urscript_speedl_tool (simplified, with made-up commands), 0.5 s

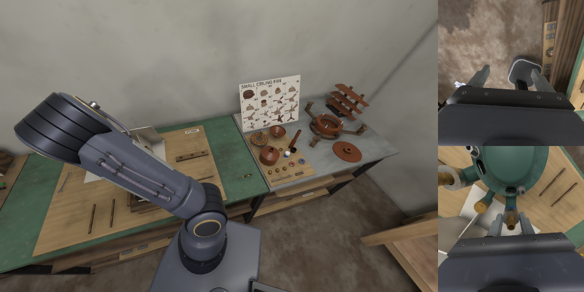R -429 570 386, -1 100 0, -53 0 -85, 36. L -543 468 -356, 1 100 1, -3 -1 100, 92. Base. Head -76 52. Camera 792, 0 78 62, 100 0 0

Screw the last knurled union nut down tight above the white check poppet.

right: speedl(in_tool([-0.001, 0.001, 0.001, -0.01, 0.01, -0.60]), a=5)
right: rq_move(136)
left: speedl(in_tool([0.000, -0.001, 0.000, 0.00, 0.00, 0.00]), a=5)
left: rq_move(41)
set_base([0.000, 0.000, 0.000])
set_head([0.00, 0.00])
